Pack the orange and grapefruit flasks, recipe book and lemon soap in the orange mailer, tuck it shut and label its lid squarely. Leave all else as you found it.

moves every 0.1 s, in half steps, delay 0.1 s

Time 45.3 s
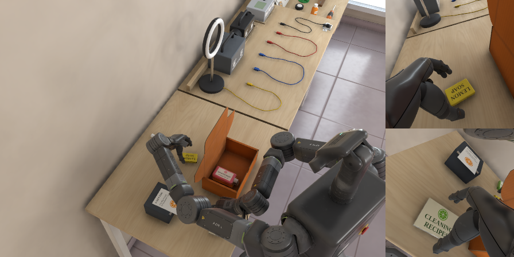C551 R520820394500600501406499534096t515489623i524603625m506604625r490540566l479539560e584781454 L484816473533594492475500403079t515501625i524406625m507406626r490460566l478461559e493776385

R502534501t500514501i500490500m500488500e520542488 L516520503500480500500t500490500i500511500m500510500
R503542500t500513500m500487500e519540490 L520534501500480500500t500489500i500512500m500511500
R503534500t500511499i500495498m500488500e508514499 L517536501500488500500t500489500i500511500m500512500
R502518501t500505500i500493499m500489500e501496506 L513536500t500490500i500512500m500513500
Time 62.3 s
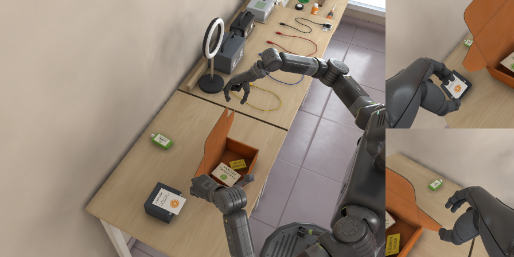C551 R537765503487593465406500534041t515519624i524576626m506574626r490541566l478539560e640748524 L502767398495599515565515426037t515480624i524427626m506428626r490460566l479461560e540773313

R498504492487510488500t500499500i500498500m500499500 L467480571514476466500
R495510491489510488500t500505499i499496499m500496499r500500499l501500499 L471488575510478463500
R495516491490510489500t500499500i500499500m500499500r500499500l501500500 L476498575508480462500r500501500
R495518491t500504499i500497499m500498499r500500499 L485514566506480463500
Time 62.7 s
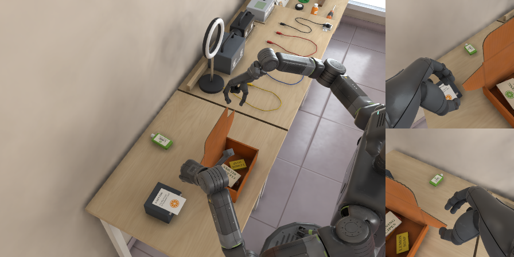C551 R536766501492590458409511540036t515521624i523572625m506571625r490540566l479539559e637747523 L496764413516596524579502438036t515479624i524428626m506428625r490459566l479461560e533770332

R498518492t500501500i500501500m500501500r500500501 L491526552507480465500
R500514491i500501500 L499532534504484478500
R501510493 L505528518
R502504495 L505518506502498499500
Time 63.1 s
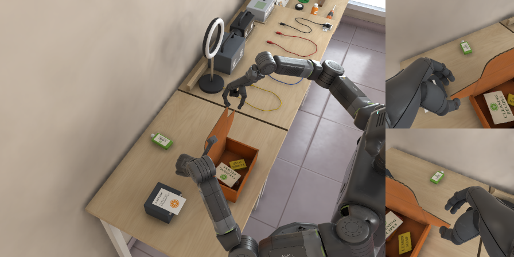C551 R536770500493590457410513542035t515522624i524572625m506572625r490540567l479539559e636749522 L495769424532590530584487448036t515479624i524428626m506428625r490460566l479461560e532771343

hold
Rr500500499
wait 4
L500496496
hold
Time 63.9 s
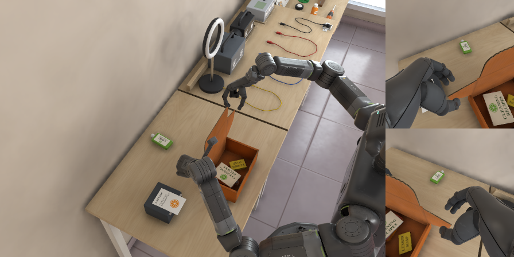C551 R536770500492590457410513542035t515522624i524572625m506572625r490540566l479539560e636749522 L495771424532590530584487448036t515479624i524428626m506428625r490460566l479461560e533772343

hold
hold
R498514492t500501500i500498500m500498500 L506514504t500497500i500504500m500503500
R494532488t500504500i500495500m500496500 L510532511t500495500i500506500m500505500
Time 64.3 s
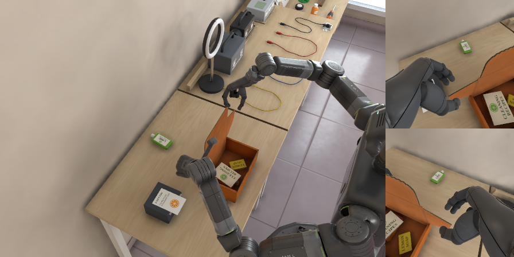C551 R536770500492590457410512542035t515522624i524572625m506572625r490540566l479539560e636749522 L495770424532590530584488448036t515479624i524428626m506428625r490460566l479461560e533772343

R493544481m500496500 L512544514t500495500i500506500m500505500
R492542484i500495500m500496500 L510544515t500495500i500506500m500505500
R494540483t500503500i500495500m500496500 L510540515t500496500i500506500m500505500
R495536487i500495500m500496500e496510497 L511534512t500496500i500506500m500505500
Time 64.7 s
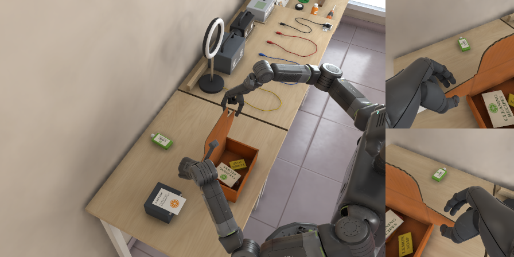C551 R534779497493590457410513542026t515526624i524566625m506567625r490540566l479539560e635753522 L497779427532590530584487448022t515473624i524436626m506435625r490460566l479461560e534777343

R497520490t500503500i500495500m500496500 L507520505t500496500i500506500m500505500
Rt500503500i500495500m500496500 Lt500496500i500506500m500505500
Rt500503500i500495500m500496500 Lt500495500i500506500m500505500
Rt500503500i500495500m500496500 Lt500495500i500507500m500505500
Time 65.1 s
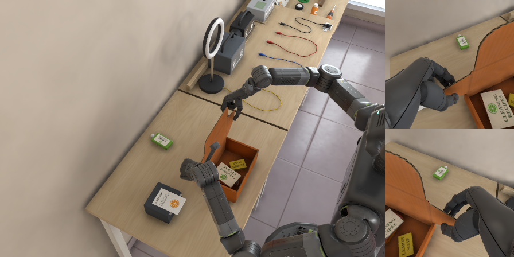C551 R533783495492590457410512542016t515529624i524560625m506562625r490540566l479539560e635754522 L498783428532590530584487448010t515468624i524444626m506441625r490460566l479461560e536779343

Rt500503500i500495500m500495500 Lt500495500m500505500
R504498498t499504500i500495500m500495500 L502498499500498500500t499495500i499502499m500505500
R505498497500510500500i500495500m500495500 L505498497500490500500t499498500i499502499m500502500
R509498495500520500500t500504500m500495500 L509498495500480500500t501492497i499507498m500503498l500500499
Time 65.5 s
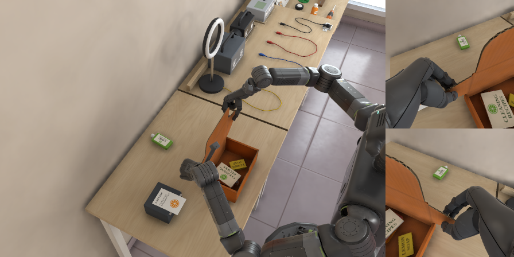C551 R533783495492590457410512542006t515533624i524553626m506556625r490540566l479539560e635754522 L497783428532590531585487449001t515464625i524448626m506447626r490460566l479461560e536779343

R512496494500528500500t500504500m500496500 L514498493500472500500t502483493i498509497m500506496r500500497l500500498
R515496490500532500500t500504500 L516498492500468500500t503477491i497511496m500508495l500500497
R516498487500536500500t500503499i499497499m500498499 L517496494500464500500t503479491r500500497
R515498486500538500500t502511496i498493497m500494496r500500498l500500498 L518496495500462500500t504479491i497511495m499509495r500500497l501499497
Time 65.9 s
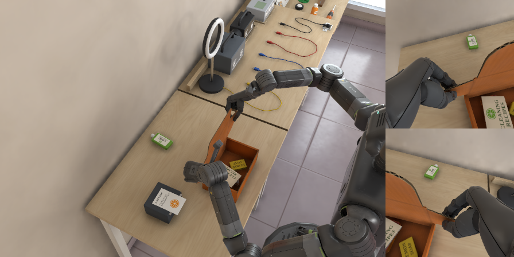C551 R535783494484590459420513559001t514536624i524551626m506553626r490540566l479539560e637754522 L499783427525590536593487466000t514462624i524451625m507447625r490460563l479461557e537781341

R514498484500540500500t503518493i497490496m499490494r500500497 L521496496500460500500m498510495r500500497
R511498483500540500500t504519492m499489494r500500497l500500497 L521498498500460500500i497510496r500500497l500499498
R511498481500540500500t504519493m499488494r500500497e482490496 L522498500500460500500t505479492r500500497l500500498
R510496479500540500500r500500497l501501498e473492491 L521498502500460500500
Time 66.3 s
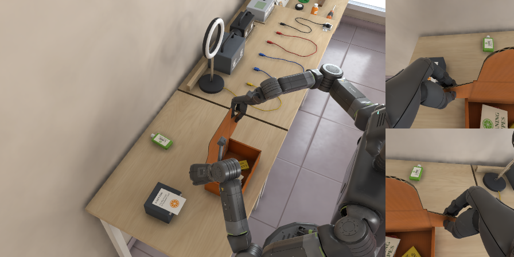C551 R537783492473590465440512579000t513538623i523548625m507553625r490540563l479539557e637754522 L502783426514590542599488494000t513461624i524452625m506446625r491460560l479460554e538783342

R508496476498540501500t505518493r500500497l501501498e469496489 L523498506500460500500t506479492m500512494r500499498l500499498
R507496474498540501500m497487493r500500497l500501498 L524498508502462499500
R506498472498538501500 L526498511502462499500
R503498471500538500500t506517493i498491496r500501497l500500498 L525498514501462497500t507480492r499499499l500499499e497494542
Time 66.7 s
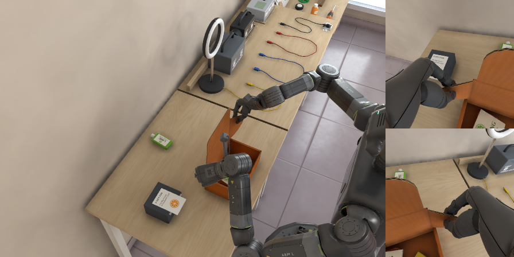C551 R539783490464590474464512593000t513539623i523549625m509553625r491540559l479541554e632752521 L505783426501590544597488522000t513461624i525451625m508447625r491459557l479459552e538784347

R502498472500538500500 L524498517499462498500e481462525
R500498473499536498500i497489495l500501498 L521498514500464500500e465428502
R499498480499524498500r499501499 L514500509500476500500i495513495r500498499e471436492
hold
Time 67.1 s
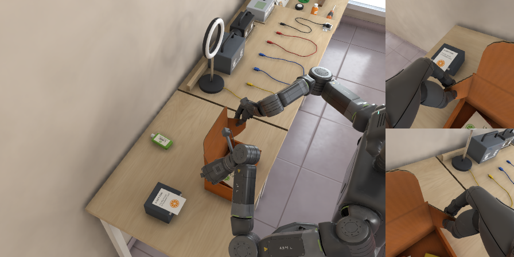C551 R539783487459590484489512599000t515538623i524550626m508551624r491541557l478541552e624753517 L508783428490590543588488546000t516461624i525449626m508448624r490459556l478458551e535778351

R499500494
Rm497490495r500502499
hold
R503500492499494503500t502510497i499494498m498495497r500501500 L510500502503508501500t503489497i497506498m498505498e499500489
R511500486499484507500t500501500i500501500m501500500r500499500 L518500500506516504500t500499500i500499500m500501500e495492469
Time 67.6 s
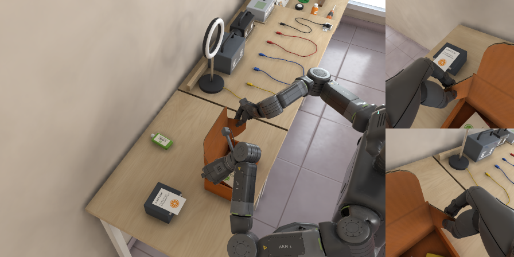C551 R539783486458590485492512599000t515537623i524550625m508550625r490543556l478542551e622753516 L508783428489590543587488548000t515461624i525450626m508448624r490457556l478458551e533774350

R514500479499476512500t500499500m501501500 L526502498508522507500t500501500m500499500e497492454
R512500476500474513500t500499500i499501500m501501500r500499500 L527502500510526506500t500501499i500499500m501498499
R510500475500474513500t500498499i499501499m500502499 L525502505510528506500t500501499i500498500m501497499
R508502476500474513500t500498499i500500499m500503499 L524500508512528505500t500501499i501494501m501497500
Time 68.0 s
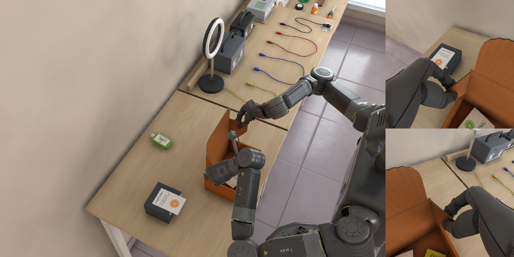C551 R541783484454587480479511597003t515535624i524554626m509552625r490542556l478542551e627754518 L512783428491587549592489537002t516465625i525447626m508447624r490457556l478458551e533773343

R506500477500472513500t500491500i501511500m501511500r500499502l500498502 L522500509513528507500t499506500i501489499m500491501r500501504l500502502
R503500476498472514500t499484500i500515498m500514500r500499506l501497503 L523500511513528507500t498513500i500482498m499487501l501503503
R503500476500472513500t499477500i499519497m498516501r500499505l500499505 L522502511511526508500t498520499i498478494m499484501r500503504l500502505
R502502477500474513500t499481501i499521496m498517501l500500503 L521502510511526508500t499518499i498475493m498483500r500501505
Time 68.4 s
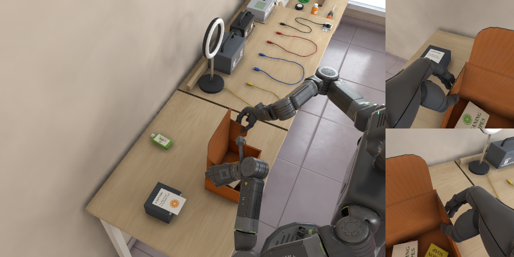C551 R542783480451582472462508592024t516526624i524567626m509563624r490541559l478540553e634756521 L516783429496583556598491520022t515473625i525434627m508438625r490458559l478460553e535776336

R501502479500474513500i498519496m498516500r500500502l501499503 L518502509511526508500t500513500i497477494m499484500r500501505l500500502e514520470
R501502479500474513500t500497500i499513497m499510500r500500502l501499503 L515502508511526508500t501505501i497486497m499489500r500500504l501500502
R500502482500474513500t500502500i500506500m499505500r500500502l500500502e529504508 L514502509511524508500t501500500i500501503m499494500
R498502483500476513500i500500501r500500502l500500501 L512502510513524507500i502510505r500500501l500500502
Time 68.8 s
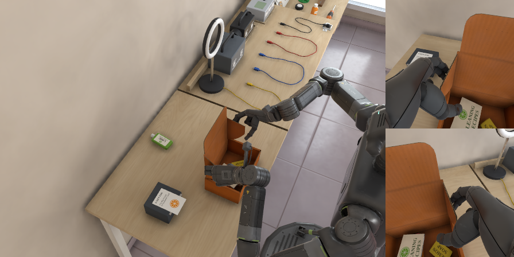C551 R543783476449578464447504584065t515508624i522593621m507583625r490540563l479538558e640759522 L519783431502578562600496502065t515491624i522405619m506416625r490460565l478461557e537779330

R503502496498472514500i502495502r500500502l500501501 L504502500514528506500t500499500i503511505r500500501l500500502
R511500517496468518500i502490503r500500502 L493502481517534507500i501514503m500501500
R518498536496464522500i503488503l500500501 L482498464521536510500i502513502m501502500
R524496542497464524500i501489503m500499500 L475496456522536509500i502509501
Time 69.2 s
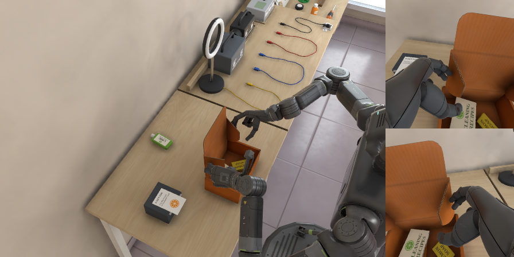C551 R543784475449572454432499573064t515510624i521593623m506584625r490540565l479539559e649759525 L520784431510572568599501484061t515490624i522414625m506415625r490460566l479461559e540780321

R520496544496464522500i502491502 L472494458522534509500i502505501
R513496547494464523500i502494501e558470504 L467494461522534509500
R505494545495468521500e536462504 L467496470520530508500i500497500
R501492538496478518500i500501500e515462503 L470496477517522507500i499495499
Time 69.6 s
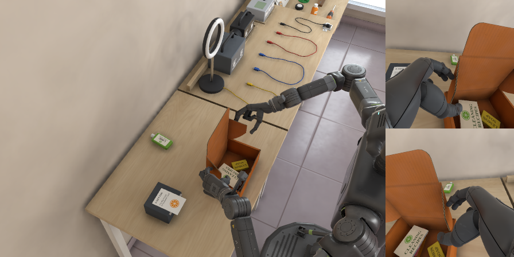C551 R547784483452563439417489555057t515510624i524582626m506583625r490540566l478539560e664756526 L515783423523563574592511461055t515490624i524422626m507416625r490460566l479461559e546775304

R500496527497484513500e505482502 L479496486512516505500
R500496522498486510500i500502500 L483496489509514504500
R501496520500486509500 L483494489509514504500i500499500e504510503
R498496521499484512500 L479496490511518503500e505532513
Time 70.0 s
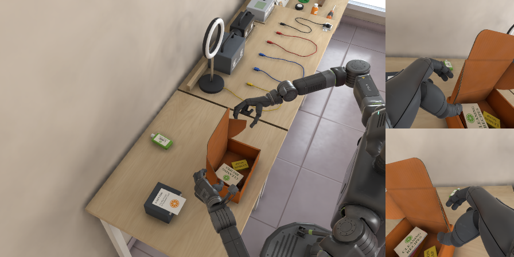C551 R547783490454557432412482544057t515510624i524582626m506583625r490540566l478539560e667752526 L510782420531557576585519451058t515490624i523418625m507416625r490460566l479461559e548772300

R491496527497478515500 L473498491513522504500e503548528
R484496531497472520500 L466498495517528507500
R473494532496468522500 L459496503519532511500
R465494532497466524500 L455496512522534511500
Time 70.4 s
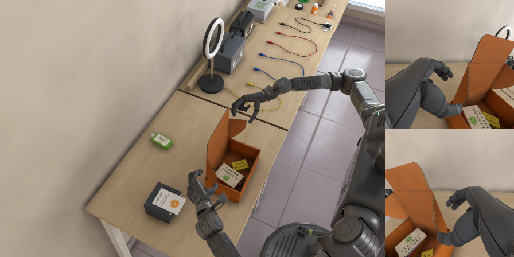C551 R545782495459552425409474531058t515510624i524583626m506583625r490540566l478539560e665764525 L504782418540552576577526441058t515490624i524417625m507416625r490460566l479461559e548780305

R461496529497466524500e411562471 L455496517521534510500
R465496524496470522500e409550468 L461496516520530508500
R481500512497482513500e439530477 L478496509512518505500
R495496503 L494496501506506504500
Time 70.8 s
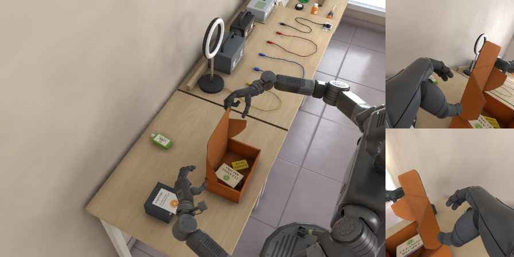C551 R538781501470544415409460511058t515510624i524583626m506583625r490540566l478539560e648776520 L496781421554544572560539430058t515490624i524417625m507416625r490460566l479461559e543787323

hold
R505496497500500500500
R502498499
hold
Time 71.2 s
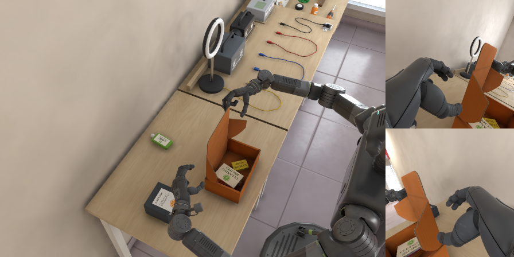C551 R538781501472543414410458509058t515510624i524583626m506583625r490540566l478539560e646777518 L495781421556543571557543430058t515490624i524417625m507416625r490460566l479461559e543787326

hold
hold
L503498501
hold
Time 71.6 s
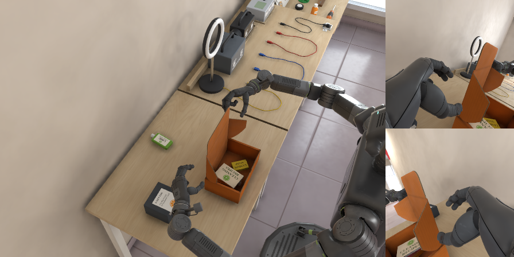C551 R537781501472543414410458509058t515510624i524583626m506583625r490540566l478539560e646778518 L495781421556543571557542430058t515490624i524417625m507416625r490460566l479461559e543787326

hold
hold
R495498473500498500500 L520498517
R488498450 L540498534
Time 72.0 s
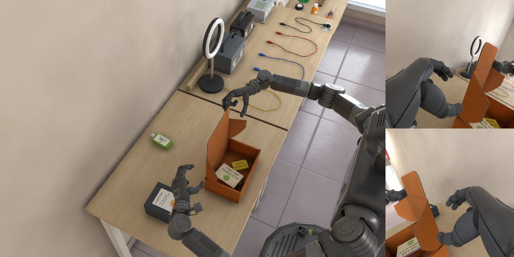C551 R537781501472543414410458509058t515510624i524583626m506583625r490540566l478539560e646777518 L495781422556543571558542430058t515490624i524417625m507416625r490460566l479461559e543787326

R484498434500496500500 L550498544500498500500
R486498438 L549496542
R490498442 L543496541
R495498451501500502500 L540498534501500502500
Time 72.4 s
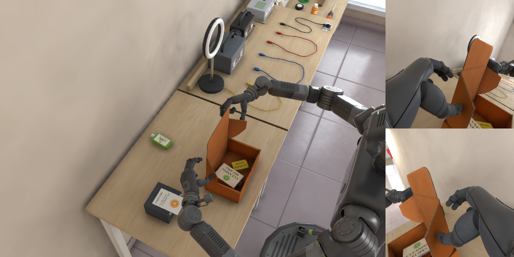C551 R534781489474543413409458507058t514510624i524583626m506583625r490540566l478539560e644779517 L504781430555543572558542430058t515490624i524417625m507416625r490460566l479461559e544790326

R508500458506500512500e513510500 L541500519505500511500
R522504464513500525500t501501500 L543502505511500521500e520522483
R535506471516500532500 L543506492516500530500e529528478
R536508477517500534500 L539508484517500534500
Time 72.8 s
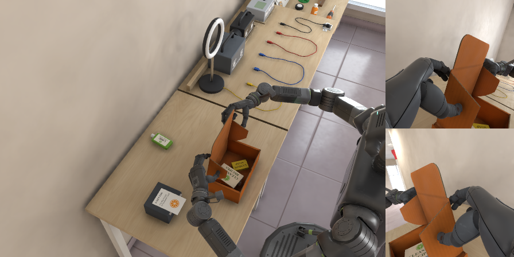C551 R536782481469545416414448504058t515510624i524583626m506583625r490540566l478539560e647782517 L512782434551545574554551432058t515490624i524417625m507416625r490460566l479461559e547793325

R535512480518500536500 L536512482518500536500
R533514481518500536500 L534516483520500535500
R531518482517500534500i500500499 L535518484520500535500
R531520482516500535500 L533520485517500534500
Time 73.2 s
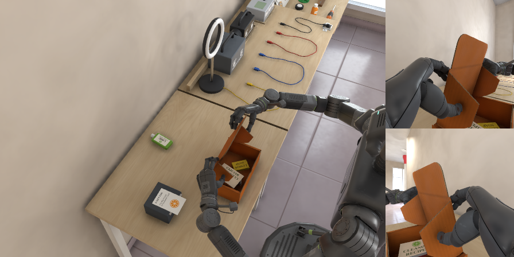C551 R542785478458546422429429496058t515511624i524583626m506583625r490540566l478539560e654789514 L518785430539546580539570441058t515490624i524416625m507416625r490460566l479461559e554800322

R529522483516500537500 L530522484518500536500
R529524483518500536500i499500500e517556455 L530524484518500536500
R527526486517500534500 L529526487518500536500
R524526485516500532500i500499500 L526526489516502532500i500502500
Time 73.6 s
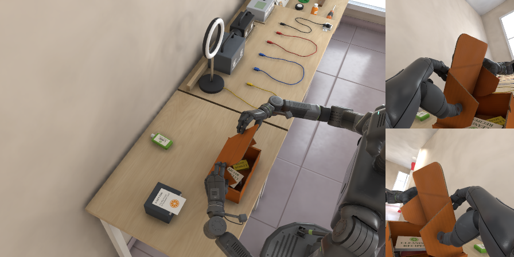C551 R548789475447544428448415487058t515511624i523584625m506583625r490540566l478539560e659799507 L523789428528544586520584450059t515490624i524416625m507416625r490460566l479461559e564809323

R515516490511500521500 L516518492511502521500
hold
L502500499501500502500
Ri500499501 Lt501499500i501502500
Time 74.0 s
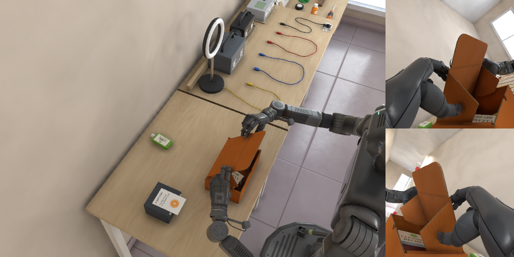C551 R550792474441541430459411481058t515510624i524584625m506583625r490540566l478539560e661805501 L526792426523541588509589456059t515490624i523416625m507416625r490460566l479461559e569813325

Li501503500
R506500499504500494500 L504500495491500500500
R517502498514502484500 L512502487477498503500i500503500e480470452
R527502500523504475500t501500500 L514502479466496504500
R530502501527506470500 L517502476462496504500
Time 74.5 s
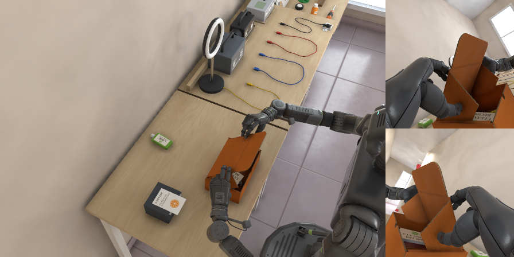C551 R551793474443547432455414478058t515510624i524584626m506583625r490540566l478539560e663802504 L526793426522547585509586450058t515489624i524416625m507416625r490460566l479461559e568811321

R527502500527506468500i500499499 L515502477462496504500t500501500
R524504499527506468500t499500500 L514504479460494505500
R523508497525506469500 L513508482459494503500i499503500
R522510495526504471500 L515510486459494503500
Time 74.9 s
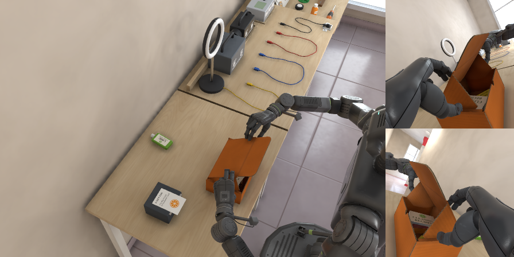C551 R557795474453569445437431466058t515510624i524584625m506583625r490540566l478539560e669788514 L529795421518569570508570429058t515490624i524416625m507416625r490460566l479461559e561799308

R520514492526504471500i500497500e499432532 L516514487462496504500
R518518491527504470500e490442525 L519518488462496504500
R518522491527506468500 L518524491462496504500
R517526489527506468500 L517526494459494503500
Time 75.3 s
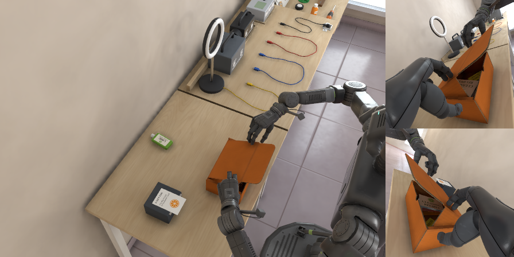C551 R561798474468586460423452458058t515510624i524584625m506583625r490540566l478539560e669775521 L532798417514586549510548413058t515490624i523417625m507416625r490460566l479461559e555788304

R512524494521504476500i500497500 L513522495468496503500i500503499
R505512497512502487500i500499500 L507510496483498502500
Ri500501500 Li501500500
Li500498501
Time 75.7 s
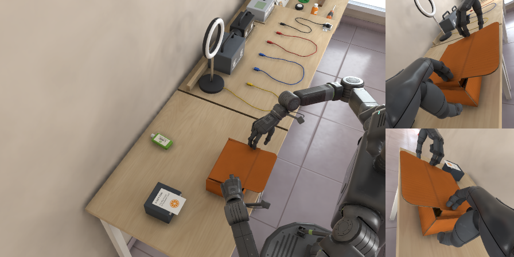C551 R564803473482595474416471455057t515510624i524582625m506584625r490540566l478539560e666772522 L534803416511595530512529405057t515490624i523420625m507416625r490460566l479461559e551785306

Li500498500m499501500
Ri500501500m500499500
Rt500494501i500508500m500502500r500500501 Li500499500m500501500
Rt499479499i499524495m500515498r499501515l501499505
Rt499466492i498534489m499528494r496523541l499507529
Rt500466485i497532487m498535488r494564544l494541544
